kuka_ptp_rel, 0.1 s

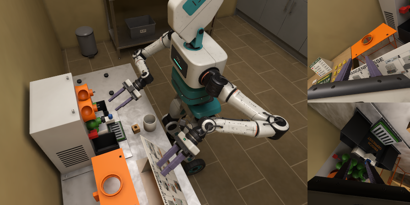R joints 47 27 -75 121 -9 -81 46, 537 -28 227, 90 17 -40, -34 85 -40, 58. L joints 100 116 -94 138 48 -51 -164, 435 494 348, 84 23 -50, -6 -86 -50, 52. Torso joints 361. Base. Camera 598 834 1190, -23 -62 -75, -94 34 0

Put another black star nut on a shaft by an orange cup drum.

R: PTP_REL {A1 1.73, A2 5.83, A3 1.51, A4 0.95, A5 9.85, A6 3.21, A7 -4.72}
L: PTP_REL {A1 0.02, A2 -0.08, A3 0.17, A4 -0.02, A5 0.18, A6 -0.15, A7 -0.06}
